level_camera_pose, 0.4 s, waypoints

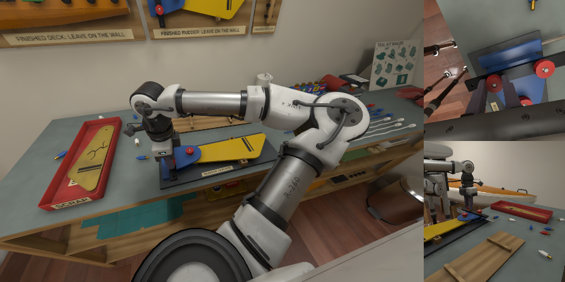R -137 387 292, 0 100 0, -20 0 98, 27. Base. Camera 474, 0 71 71, 100 0 0
R466597323500600500480500598027 B500500500

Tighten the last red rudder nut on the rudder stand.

R466597323500600500493500600038
